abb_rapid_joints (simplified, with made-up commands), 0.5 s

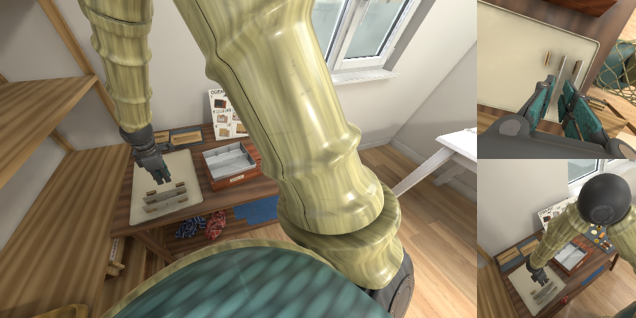R joints 148 -11 20 116 -4 -31 127, 620 -1 135, 0 -1 -100, -98 19 0, 18. Torso joints 581. Head -33 46. Camera 118 -44 651, 59 -38 -72, -54 -84 0
MoveAbsJ [147.9,-10.6,19.5,116.0,-4.3,-30.6,126.7], v10, fine, tool0;
g_MoveTo 18.0;
Set_torso [581.4];
Set_head [-32.7,45.7];

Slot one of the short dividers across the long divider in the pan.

MoveAbsJ [145.7,-13.5,21.1,114.2,-3.3,-29.2,128.8], v100, fine, tool0;
Set_head [-32.5,45.7];
